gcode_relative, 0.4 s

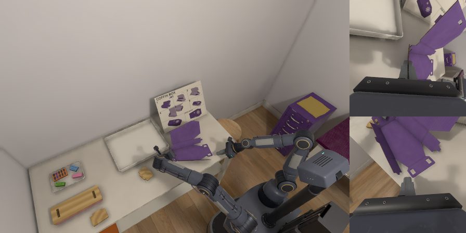R 468 -9 60, 49 53 -69, 65 -75 -10, 0. L 648 266 81, 29 -67 -68, -27 -74 61, 1. Base. Camera 93 715 1319, 50 -41 -76, -61 -79 3

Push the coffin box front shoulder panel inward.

T1 G91 G1 X-27.7 Y50.4 Z-12.7 A1.4 B2.2 C-11.8 S0.0
T2 G91 G1 X-0.1 Y0.0 Z0.1 A0.0 B0.0 C0.0 S0.4
